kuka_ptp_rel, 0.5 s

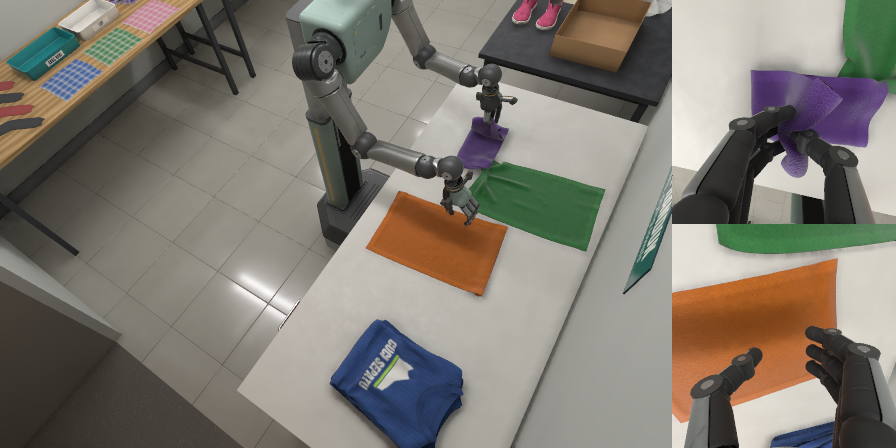R joints 21 -1 7 90 -13 -97 8, 628 -256 938, 24 1 -97, 97 -2 23, 50, tips 0 -35 145, 23 33 147, 0 33 147, -23 33 147. L joints 15 13 -23 103 23 -110 93, 533 212 934, 11 13 -99, 7 -99 -13, 6, tips 0 14 144, 23 3 145, 0 -10 149, -23 0 145. Torso joints 865. Base. Camera 888 -1089 2266, -39 37 -84, 82 56 -14

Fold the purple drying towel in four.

R: PTP_REL {A1 -0.04, A2 -0.01, A3 -0.01, A4 0.09, A5 0.00, A6 -0.03, A7 0.01}
L: PTP_REL {A1 8.24, A2 -1.53, A3 -16.68, A4 -9.85, A5 -1.26, A6 -1.03, A7 14.42}
L: GRIP(0.0)
